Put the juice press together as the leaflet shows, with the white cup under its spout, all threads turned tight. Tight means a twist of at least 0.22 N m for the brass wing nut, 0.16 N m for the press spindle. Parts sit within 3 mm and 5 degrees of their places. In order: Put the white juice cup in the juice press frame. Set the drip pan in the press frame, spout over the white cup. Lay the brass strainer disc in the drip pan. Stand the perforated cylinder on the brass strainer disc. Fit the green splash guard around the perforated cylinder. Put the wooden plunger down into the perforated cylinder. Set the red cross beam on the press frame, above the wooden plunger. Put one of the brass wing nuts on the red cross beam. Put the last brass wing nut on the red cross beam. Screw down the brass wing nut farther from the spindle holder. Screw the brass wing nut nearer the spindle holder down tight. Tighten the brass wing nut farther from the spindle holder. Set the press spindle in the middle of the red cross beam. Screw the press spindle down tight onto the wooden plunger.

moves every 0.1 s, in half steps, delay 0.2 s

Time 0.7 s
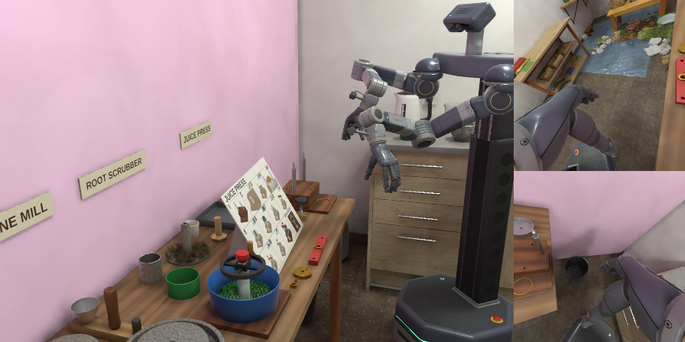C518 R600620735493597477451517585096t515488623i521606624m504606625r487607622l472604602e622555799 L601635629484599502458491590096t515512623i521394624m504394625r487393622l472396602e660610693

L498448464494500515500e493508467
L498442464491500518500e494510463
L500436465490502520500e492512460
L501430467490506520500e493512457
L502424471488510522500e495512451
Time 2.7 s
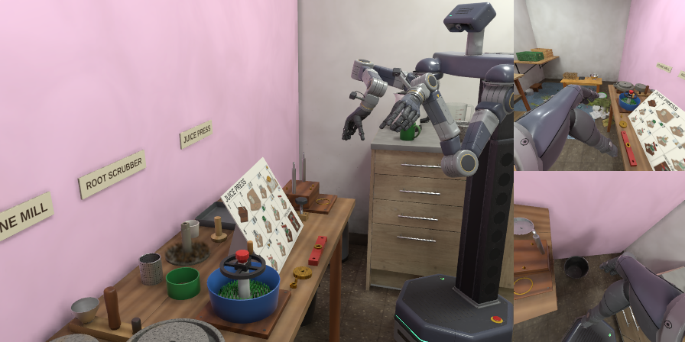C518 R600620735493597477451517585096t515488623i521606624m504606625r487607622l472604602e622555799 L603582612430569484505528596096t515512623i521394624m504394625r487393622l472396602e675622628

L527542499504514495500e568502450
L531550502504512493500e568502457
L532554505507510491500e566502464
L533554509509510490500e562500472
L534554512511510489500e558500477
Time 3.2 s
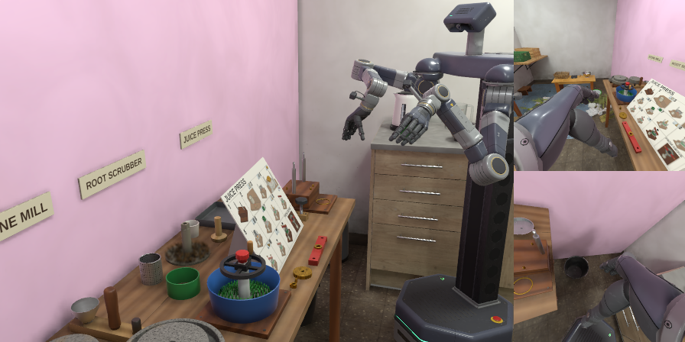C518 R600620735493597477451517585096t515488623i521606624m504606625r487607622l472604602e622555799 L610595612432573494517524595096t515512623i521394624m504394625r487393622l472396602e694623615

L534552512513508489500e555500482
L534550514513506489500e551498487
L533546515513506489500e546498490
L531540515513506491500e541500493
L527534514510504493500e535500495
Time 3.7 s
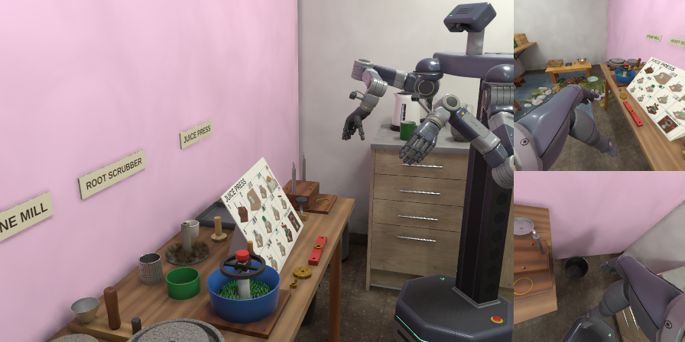C518 R600620735493597477451517585096t515488623i521606624m504606625r487607622l472604602e622555799 L619609616440579507526511596096t515512623i521394624m504394625r487393622l472396602e709624611

L523530513508502492500e528498497
L520522512508502494500e523498498
L516516511507502496500e517500499
L511510505e511500499
L505504504
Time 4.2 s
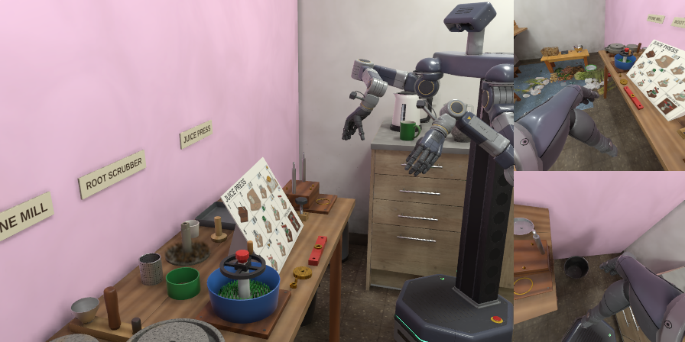C518 R600620735493597477451517585096t515488623i521606624m504606625r487607622l472604602e622555799 L625617619445582516529501596096t515512623i521394624m504394625r487393622l472396602e717624610

L504500501
hold
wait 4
L503498503
hold
hold
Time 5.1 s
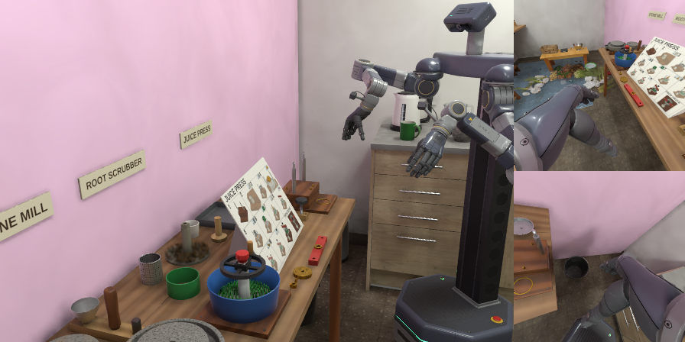C518 R600620735493597477451517585096t515488623i521606624m504606625r487607622l472604602e622555799 L625618620445582516529501596096t515512623i521394624m504394625r487393622l472396602e718624610

L502498501
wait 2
R502492501 L502492501
R502480501e500482500 L502480501e497478497
R502466501e500466500 L502466501e501464498
R503454503e500458500 L504454501e497456497
R503452503e500458500 L504450501e491456495
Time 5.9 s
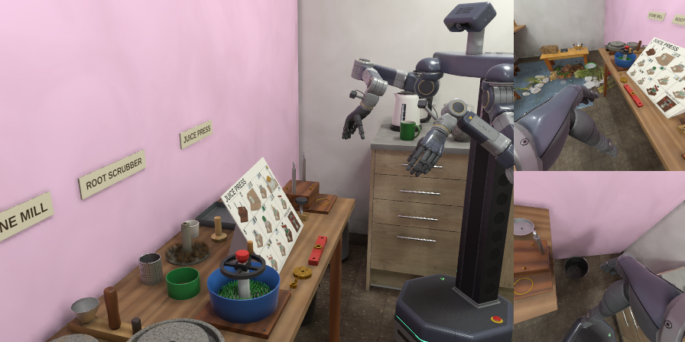C518 R600617735493597477451517585096t515488623i521606624m504606625r487607622l472604602e622551799 L625615620445582516529500596096t515512623i521394624m504394625r487393622l472396602e718620610

R502456501e500460500 L501454502e492458498
R502460501e499462498 L499460502e498460499
R502460501e499462498 L502462501e500460500
R502460501e498462499 L502460501e500462500
R502462501e498462499 L503460503e499462502
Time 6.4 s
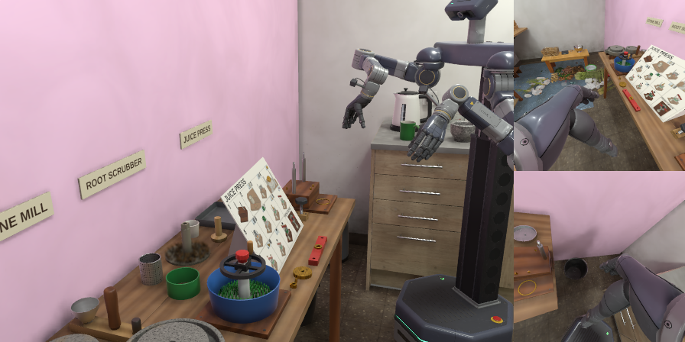C518 R600605735493597477451517585096t515488623i521606624m504606625r487607622l472604602e623540799 L625602620445582516529501596096t515512623i521394624m504394625r487393622l472396602e717608609

R501460502e498462499 L501460502e499460502
R503458503e498460499 L502458501e500458500
R504456501e500458500 L502456501e498456499
R502462501e499460498 L502460501e502460501
R502472501e497466497 L502472501e507468506
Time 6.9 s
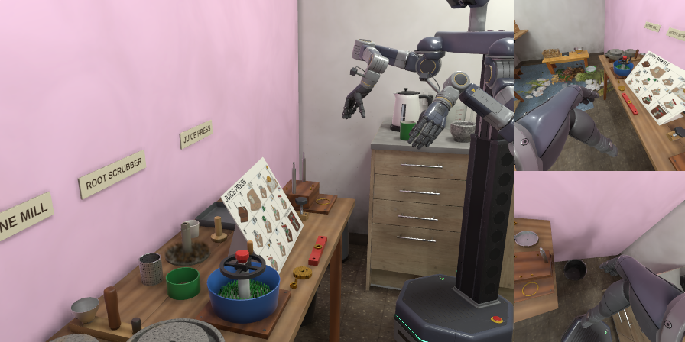C518 R601594735493597477451517585096t515488623i521606624m504606625r487607622l472604602e623529799 L625591620445582516529501596096t515512623i521394624m504394625r487393622l472396602e717597609

Le507484506
hold
hold
hold
hold
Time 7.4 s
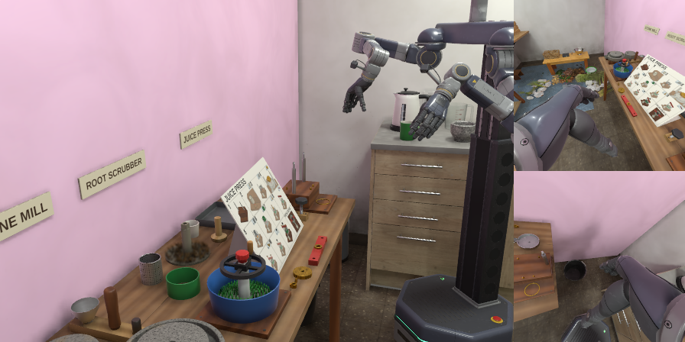C518 R601590735493597477451517585096t515488623i521606624m504606625r487607622l472604602e622525799 L625587620445582516529500596096t515512623i521394624m504394625r487393622l472396602e718593610

hold
Re496518499
Re493540502
Re493546502
L501498502
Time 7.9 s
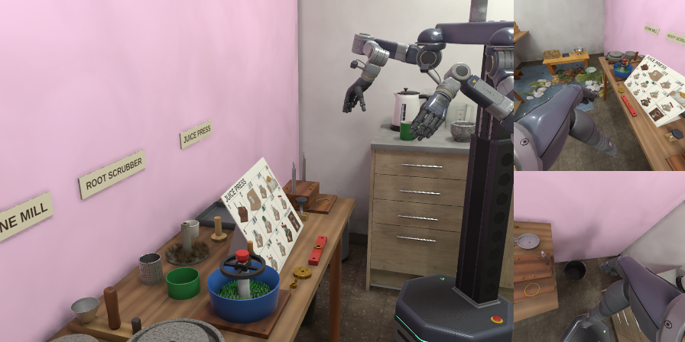C518 R601590735493597477451517585096t515488623i521606624m504606625r487607622l472604602e622529800 L625587620445582516529501596096t515512623i521394624m504394625r487393622l472396602e718593610

hold
L504498501
hold
hold
hold
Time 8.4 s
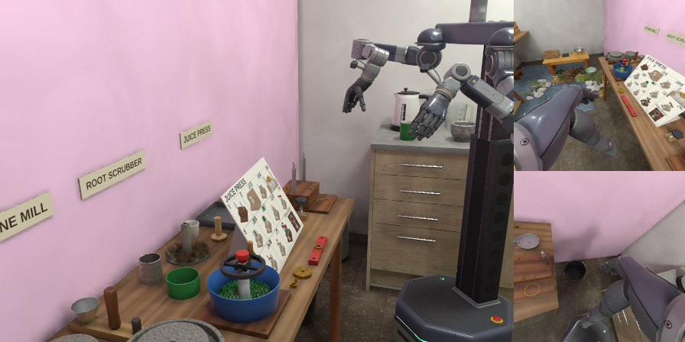C518 R601590735493597477451517585096t515488623i521606624m504606625r487607622l472604602e621532800 L625587620445582516529501596096t515512623i521394624m504394625r487393622l472396602e718593610

B501501499
B503504497
B507509493
B511514489
B515518485
B519522481
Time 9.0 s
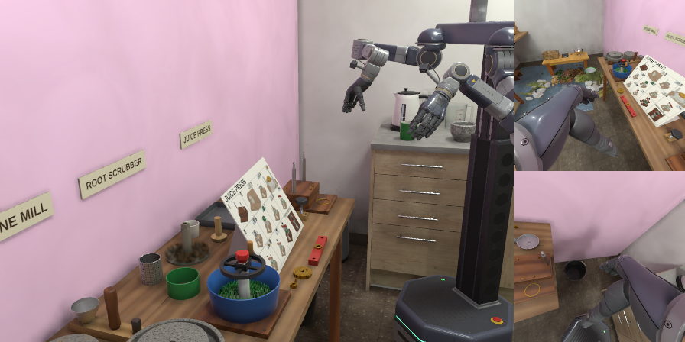C518 R600590735493597477452517586096t515488623i521606624m504606625r487607622l472604602e621532798 L623586619445582517530501595096t515512623i521394624m504394625r487393622l472396602e714593606

B522526477
B525530474
B529534471
B532537468
B535540466
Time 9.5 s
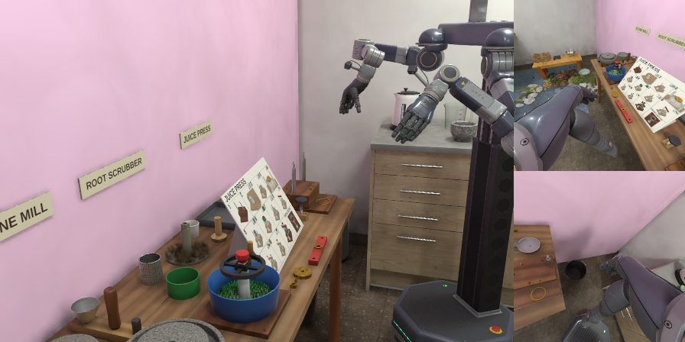C518 R594590728491597477460517590096t515488623i521606624m504606625r487607622l472604602e620532789 L607587611447582521538501592096t515512623i521394624m504394625r487393622l472396602e696593589

B537543463
B540546460
B542548458
B544550457
B545552455
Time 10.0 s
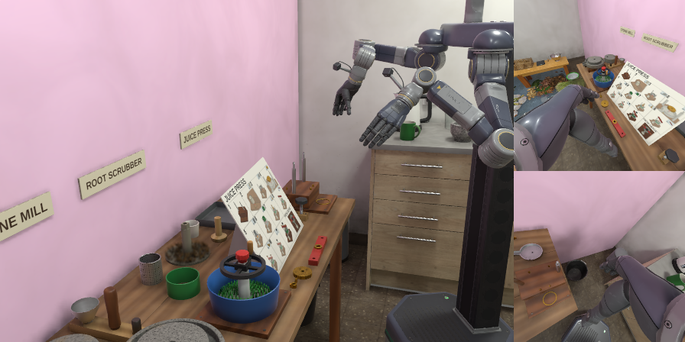C518 R582590718488597479473517595096t515488623i521606624m504606625r487607622l472604602e617532774 L579587600450582529551501586096t515512623i521394624m504394625r487393622l472396602e663593566

B547553454
B548554453
B548555453
B548555452
B549555452
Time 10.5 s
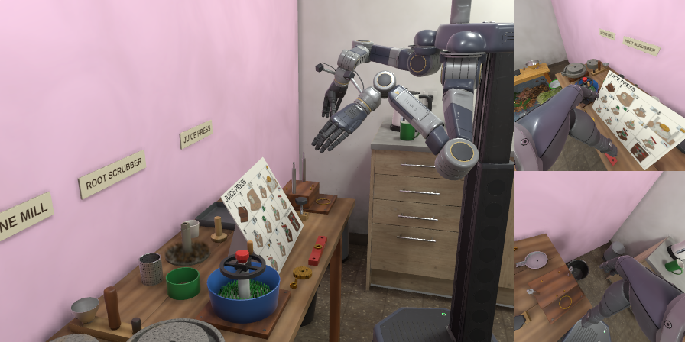C518 R566590708484597481489517598096t515488623i521606624m504606625r487607622l472604602e610532757 L543587592456582537565500576096t515512623i521394624m504394625r487393622l472396602e619593544

B548555452
B547554453
B546552454
B545551456
B544550457
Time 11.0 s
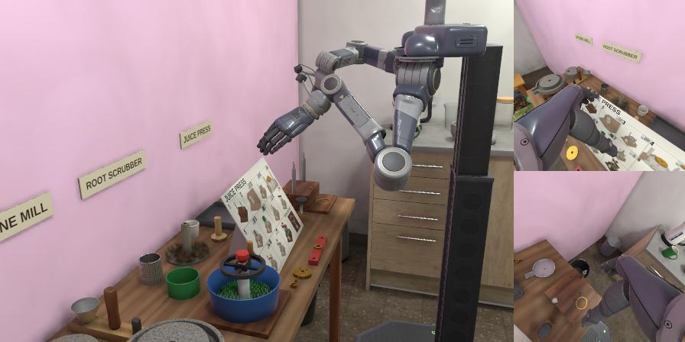C518 R548590700481597485507517598096t515488623i521606624m504606625r487607622l472604602e601532741 L504587591464582544578500563096t515512623i521394624m504394625r487393622l472396602e571593530

B542548459
B539545461
B536542464
L505496502500500500500 B534539466
B531536469
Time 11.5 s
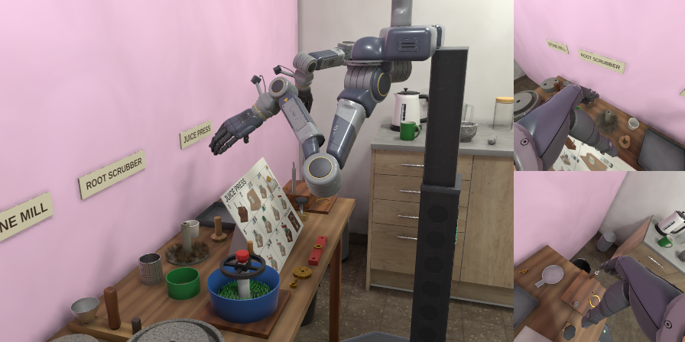C518 R531590697479597488523517596096t515488623i521606624m504606625r487607622l472604602e590532729 L471587596471582550587500550096t515512623i521394624m504394625r487393622l472396602e529593525

B527532472
B524529476
B521525479
B517521482
B513516486
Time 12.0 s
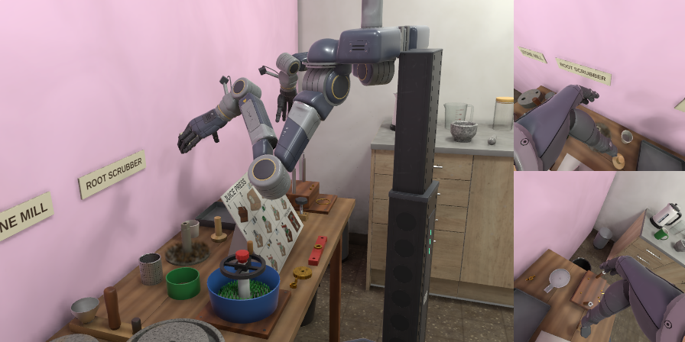C518 R520590696478597490533517593096t515488623i521606624m504606625r487607622l472604602e582532722 L449587602477582552591500540096t515512623i521394624m504394625r487393622l472396602e500593526

B510512490
B506507494
hold
L506498501
hold
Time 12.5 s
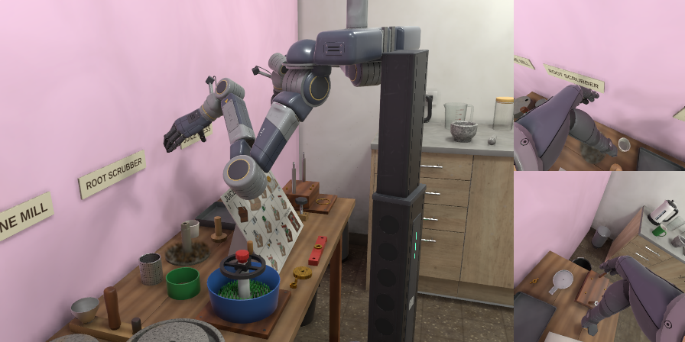C518 R515590696478597491537517592096t515488623i521606624m504606625r487607622l472604602e580532720 L440587605479582553593500537096t515512623i521394624m504394625r487393622l472396602e491593527

hold
hold
hold
hold
hold
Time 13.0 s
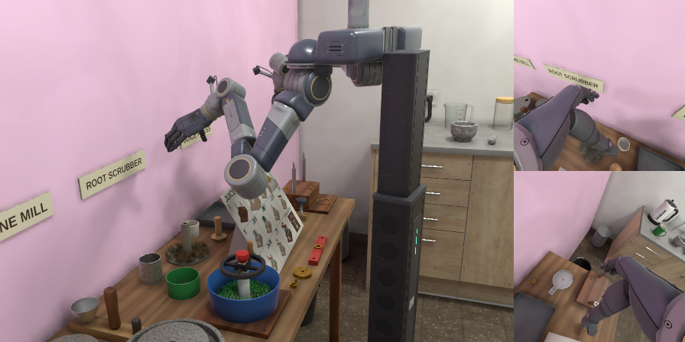C518 R516590696478597491537517592096t515488623i521606624m504606625r487607622l472604602e580532720 L441587605479582553593500537096t515512623i521394624m504394625r487393622l472396602e491593527

hold
E501502
E506519
E514547
E522574
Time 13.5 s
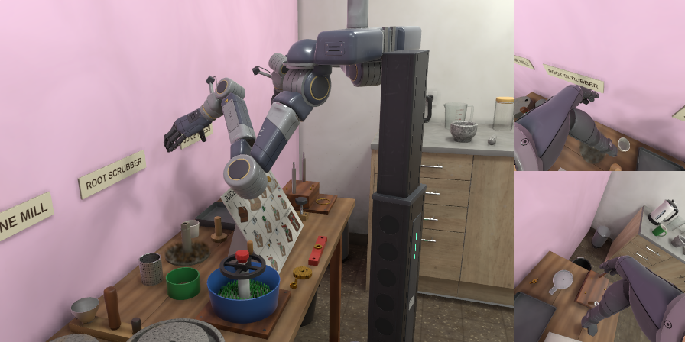C518 R516590696478597491536517592096t515488623i521606624m504606625r487607622l472604602e580532720 L441587605479582553593500537096t515512623i521394624m504394625r487393622l472396602e491593527

E525584
E521572
hold
hold
hold
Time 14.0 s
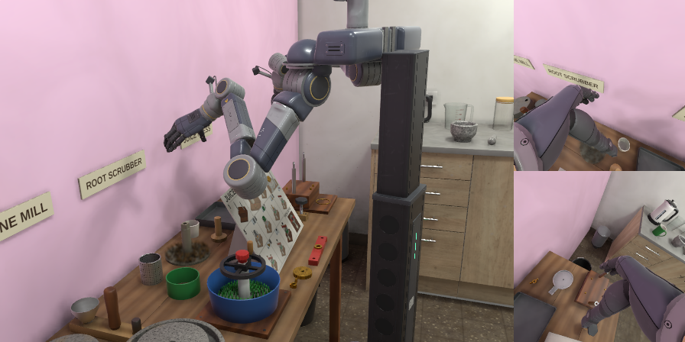C518 R516590696478597491537517592096t515488623i521606624m504606625r487607622l472604602e580532720 L441587605479582553593500537096t515512623i521394624m504394625r487393622l472396602e491593527

hold
hold
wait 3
Li501500500r500505501
Lm501500500r500528499l501515506
Li502500500m502500500r501560478l505546502
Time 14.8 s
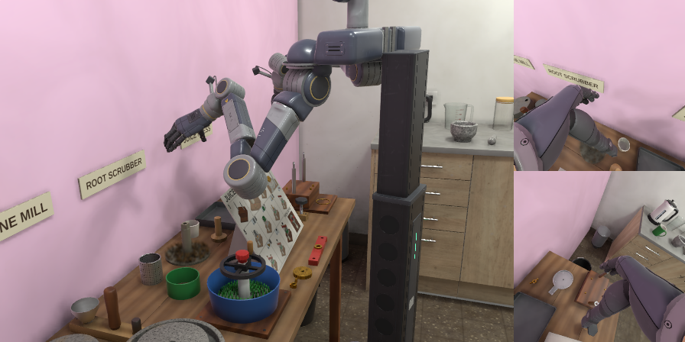C518 R516590696478597491537517592096t515488623i521606624m504606625r487607622l472604602e580532720 L441587605479582553593500537096t515512623i521394624m504394625r487394622l472396602e491593527

Lr502559452l507563478
Lr504535447l506548454
Ll503521458
Ll501502479
Lr500500498l500498494
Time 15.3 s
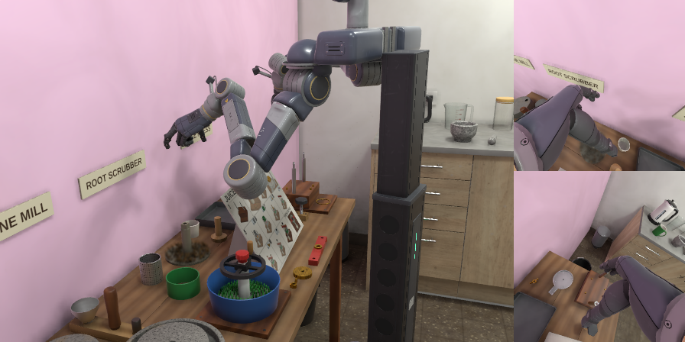C518 R516590696478597491537517592096t515488623i521606624m504606625r487607622l472604602e580532720 L441587605479582553593500537096t515512623i523394624m506394625r490460569l478462567e491593527

Lr500500499l500499497
Ri501500500r500495501 Ll500499497
Rm501500500r500472499l501485506
Ri502500500m502500500r501440477l505454502 Ll501500499
Rr502441452l507437478
Rr505465447l506452454
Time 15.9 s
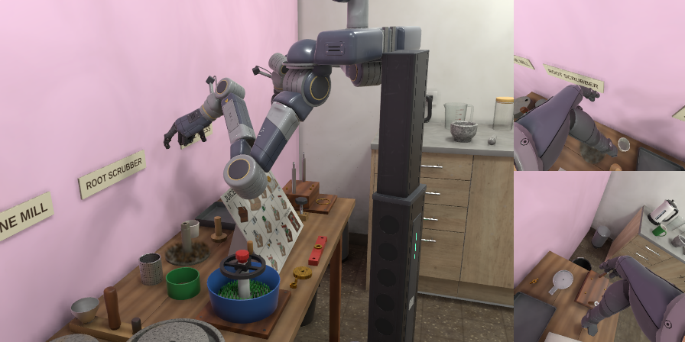C518 R516590696478597491537517592096t515488623i522605624m505606625r485575619l473586609e580532720 L441587605479582553593500537096t515512623i523394624m506394625r490460566l478461560e491593527

Rr503491467l505480457
Rr500499491l501498477
Rr500500498l501500496
Rr499501498l500501497 Le494490494
Rr500500498l500500499 Le485468477
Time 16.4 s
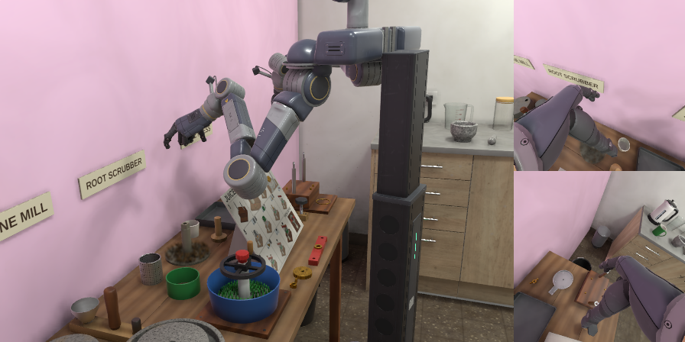C518 R516590696478597491537517592096t515488623i523606624m506606625r490539569l479538562e580532720 L441587605479582553593500537096t515512623i523394624m506394625r490460566l479461560e491593527

Rr500500498 Le475448463
Rr500500499l500500499 Le473438460
Le474432462
Le476428465
Le476426470
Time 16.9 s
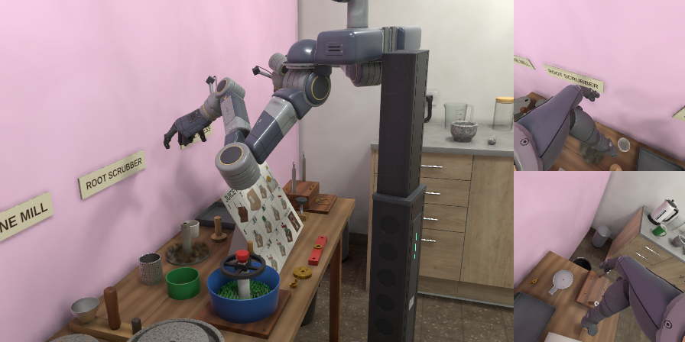C518 R516590696478597491536517592096t515488623i523606624m506606625r490540566l479539560e580532720 L441587605479582553593500537096t515512623i523394624m506394625r490460566l479461560e485579518

Le479424475
Le481422478
Le482418485
Le488440491
hold
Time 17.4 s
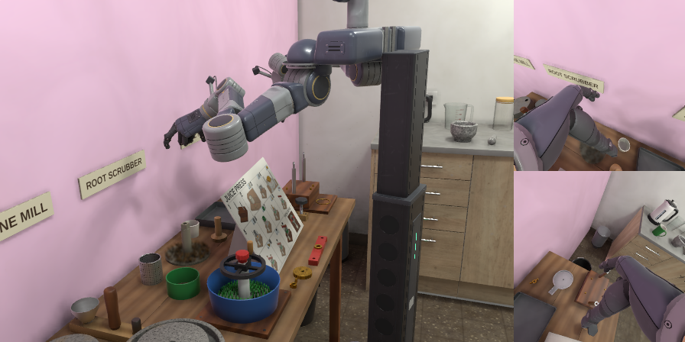C518 R516590696478597491537517592096t515488623i523606624m506606625r490540566l479539560e580532720 L441587605479582553593500537096t515512623i523394624m506394625r490460566l479461560e480558511

hold
R506500519504498503500t500502501i501497501m500498500e519482501 L500522509497498499500t500498501i501503501m500502500
R513500543507498508500t500510501i501487501m500490500e541468500 L499546519495496498500t500490501i501508501m500510500
R518500565509496511500t500511501i500485501m500488500e563474502 L498570529491494496500t500489501m500512500
R521500580513494516500t500513501i500488500m500488500e575504504 L496584534488492495500t500493500i500506500m500505500
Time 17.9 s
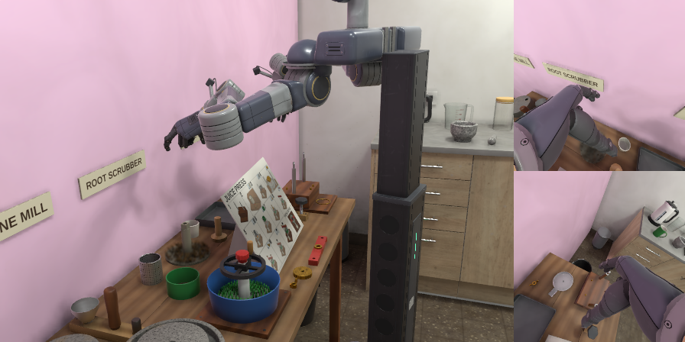C518 R517590701475597493535516592096t515491624i524601626m506603625r490540566l479539560e584528720 L441592607479583551592500538096t515509624i524398625m506397625r490460566l479461560e477557513

R525500589518494520500t500512500i500490500m500488500 L495594540485490494500t500496500i500505500m500505500
R525500594520492523500t500512500i500489500m500488500 L493598541483488491500t500495501i500503500e465538581
R525500594520492523500t500512500i500489500m500488500 L495600540481488490500t500485501i499507501m500509500r500500498l500500498e471536587
R526500591520492523500t500512500i500489500m501488500 L495600540481488490500t500499500i500501500m500501500r500501500l500501500e479538590
R522500584516494521500t500511500i500488500m501488500 L494600538481486490500t500503499r500500501l500500501e485538593
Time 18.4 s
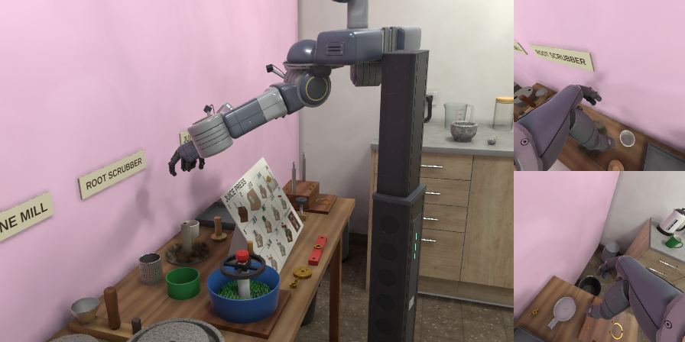C518 R522590726458591505527507596057t515510624i524581626m506583625r490540566l479539560e609530720 L438618617481591537588500547074t515496625i524407626m506408625r490460566l479461559e469567533

R518500573511496515500t500509500i500487500m500488500 L492600539481486490500r500500501l500500501e492538593
R513498557508498510500t500509500i500492500m500488500 L492598539483488491500e501536589
R510500538506498506500t500510500i500494500m500495500 L491598537486490492500e509534586
R507500517t500504500m500495500 L492592534489492492500e514532579
R504498503t500504500 L493582529492492493500e517528571
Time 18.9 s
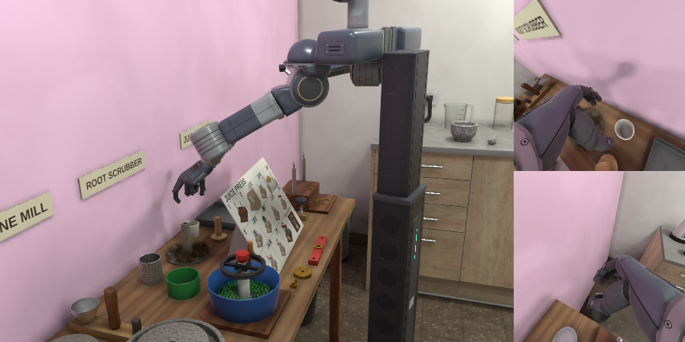C518 R525590744447584512522500597026t515525625i524566626m506566625r490540566l479539560e623534716 L436646627486597519583500557077t515499624i524407625m506407625r490460566l479461560e468577557

Rt500504499i500497499m500497499 L494562522495494496500e515520556
Rt501513497i499493498m500493498r500501498l500501498 L496542514496498497500
Rt500502500i500500499m500499500r500501500l501500500 L497520504
Ri500502501m500501501r500500501
Rm500503501l500500501 L501498497
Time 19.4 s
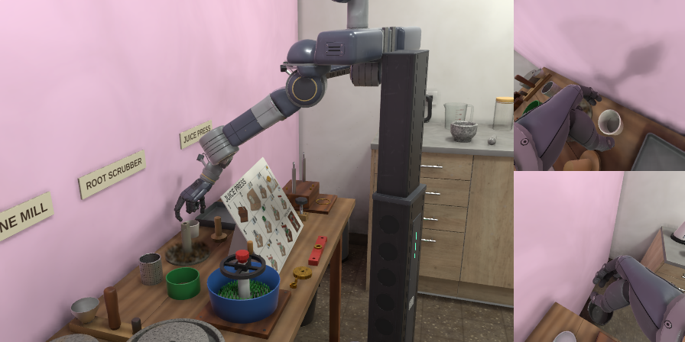C518 R526590745447584512522500597009t516536623i523560624m506560624r490541565l479539559e624534715 L435661633490599513580500560077t515499624i524407625m506407625r490460566l479461560e471582570

hold
Rt500499500
hold
R500498496
R502496495
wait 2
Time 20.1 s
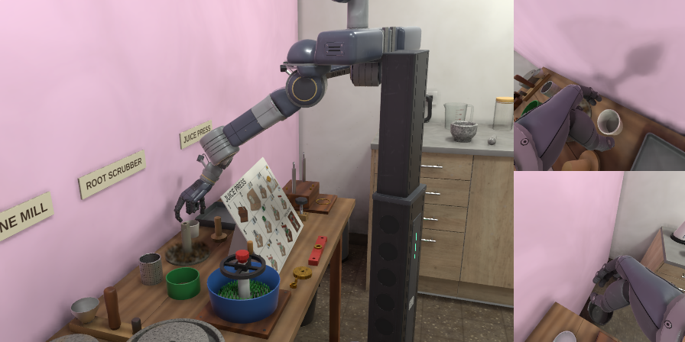C518 R525590744447584512522500597018t515531624i524563626m506563625r490540566l478539560e624534715 L435661633490599514580500560077t515499624i524407625m506407625r490460566l479461560e471582570

hold
L499514498
L500532500502498499500
L500538500
L497534499
L499528498
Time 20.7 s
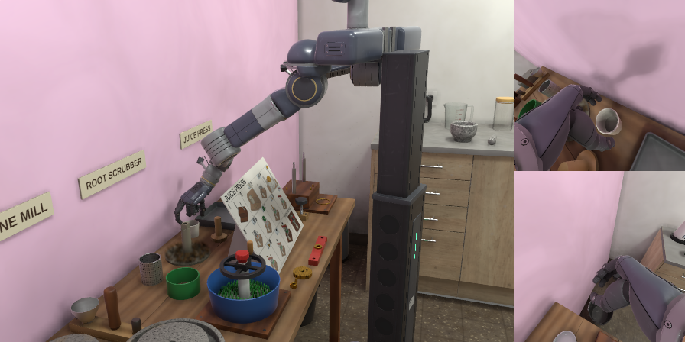C518 R526590744447584512523500597018t515531624i524563626m506563625r490540566l478539560e624534715 L435666633490599514580500560077t515499624i524407625m506407625r490460566l479461560e473585572

L499520498
L501510497
hold
L501500497
hold
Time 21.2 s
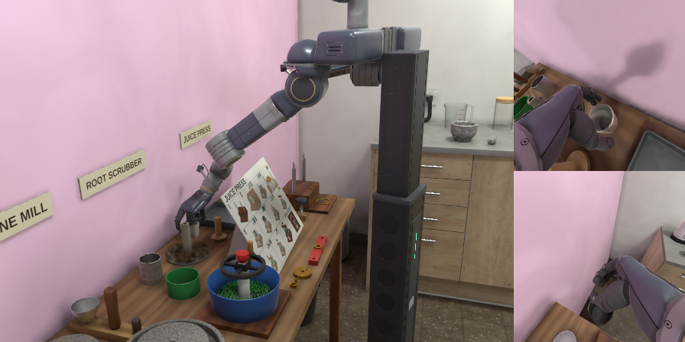C518 R526590744447584512523500597018t515531624i524563626m506563625r490540566l478539560e624534715 L435672634490598514580500560077t515499624i524407625m506407625r490460566l479461560e475587574

Lt500494500i500504500m500504500
Lt500486500i500512500m500512500
Lt500486500i500512500
Lt500487500i500512500m501512500
Lt500499500i499500500m500501500
Lt500495500i500502500m500502500r500500499l500500499
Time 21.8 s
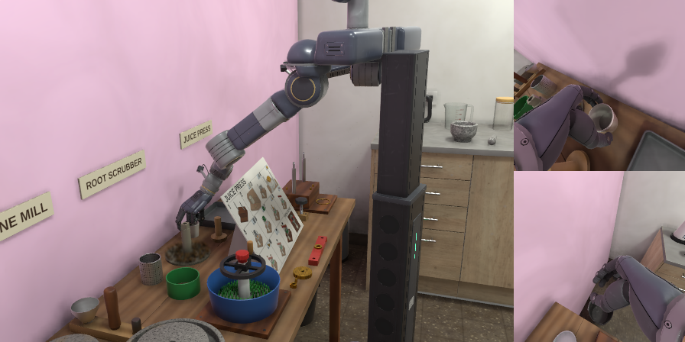C518 R526590744447584512523500597018t515531624i524563626m506563625r490540566l478539560e624534715 L435672634490598514580500560054t515487624i524418625m506418625r490460566l479461560e475587574

Lt501489499i499504500m500504499r500500497l501500497
Lt501486498i500506499m500506498
Lr500500497l501499497
Lt500486498i499509499m500508498r500500497l501499497
hold
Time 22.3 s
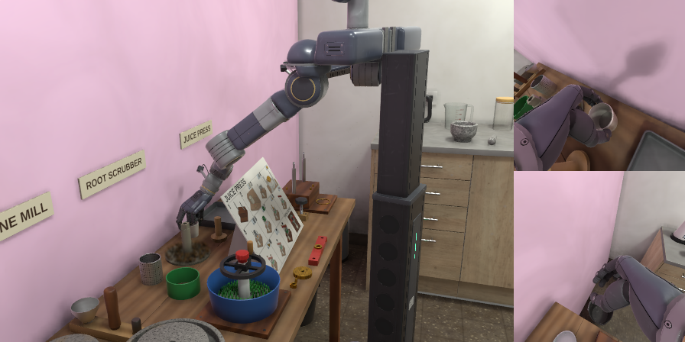C518 R526590744447584512523500597018t515531624i524563626m506563625r490540566l478539560e624534715 L435672634490598514580500560049t515484624i524419625m506420625r490460563l479461557e475587574

Lr500500497l500500498
Lt501486498m500508499r500500497l500500498
hold
Lr500499498l500499498
hold
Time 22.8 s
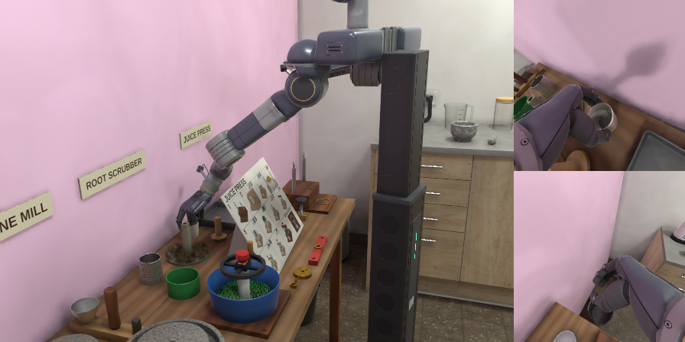C518 R526590744447584512523500597018t515531624i524563626m506563625r490540566l478539560e624534715 L435672634490598514580500560049t515484624i524420625m506420625r490460559l479460553e475587574

hold
Lr499499499l500499499
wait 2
L504476503500504500500r500499499e490486499
L510452510500508500500e483478494
L522434522500514500500e480474493
L534424536500520500500e481474499
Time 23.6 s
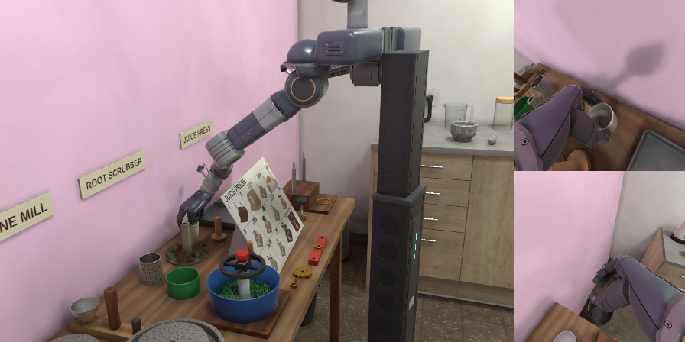C518 R526590745447584512522500597018t515531624i524563626m506563625r490540566l478539560e624534715 L435669634490598514581500559049t515484624i524420625m506420625r490458557l478458551e473584573

L539416542500522500500e481470504
R501498497 L540414544500524500500e482466508
L543414545500526500500e483466511
L548416544500528500500e484466513
L556420542500530500500e485466515
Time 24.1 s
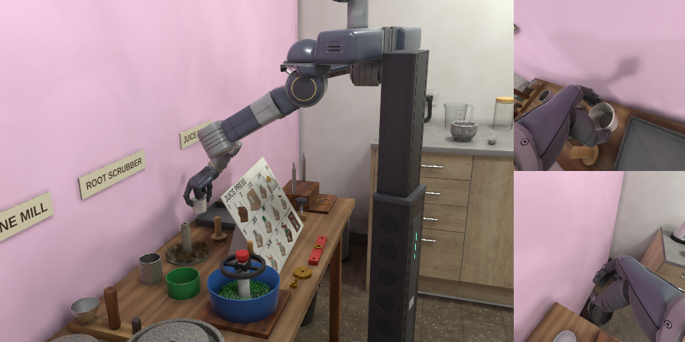C518 R526590744447584512522500597018t515531624i524563626m506563625r490540566l478539560e624534715 L444647645493598516591500542048t515484624i524420625m506421625r490458556l478458551e468576573

L561424539502532499500e488468516
L569432537502536499500e491470517
L574440534500536500500e495474519
L577448528500536500500e497478520
L578454525500538500500e497478520
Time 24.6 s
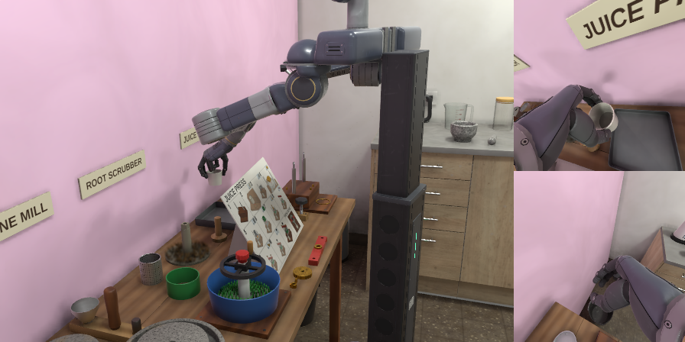C518 R526590744447584512523500597018t515531624i524563626m506563625r490540566l478539560e624534715 L461627657498598517599500512048t515484624i524420625m506421625r490458556l478458551e465567578

L576458526500538500500e498480522
L578458525500536500500e500480525
L577460523502536499500e503480526
L579462522501536497500e504482528
L579466522499538498500t502486498m500506499r500499499e505482529
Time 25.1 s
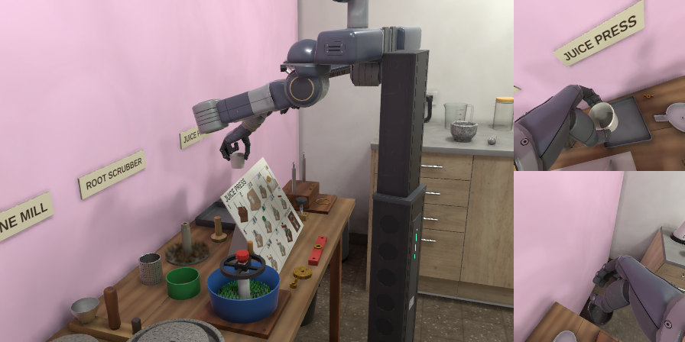C518 R526590744447584512522500597018t515531624i524563626m506563625r490540566l478539560e624534715 L482615665503598517597500478048t515484624i524420625m506421625r490458556l478458551e465562584

L579472522500538500500e509486532
L580478520500536500500e511490533
L581484519502536499500e513492532
L581490519502536499500e517494534
L580496517500538500500e516494532
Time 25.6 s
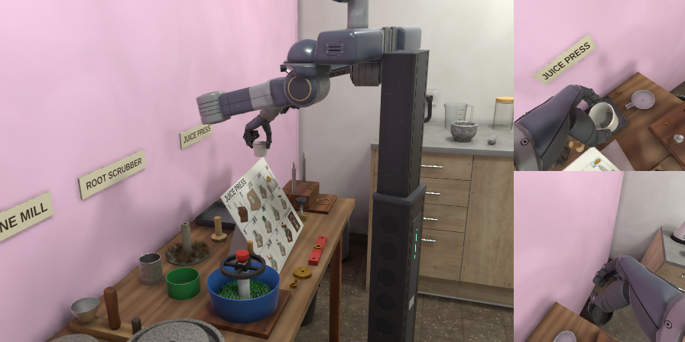C518 R526590745447584512523500597018t515531624i524563626m506563625r490540566l478539560e624534715 L504608671510599514584500445049t516484624i524420625m506421625r490457556l478458551e468558593

L582502516500538500500
L583510513502536499500
L585518512502536499500
L584524511500538500500e525508532
L583532509500538500500e526508531
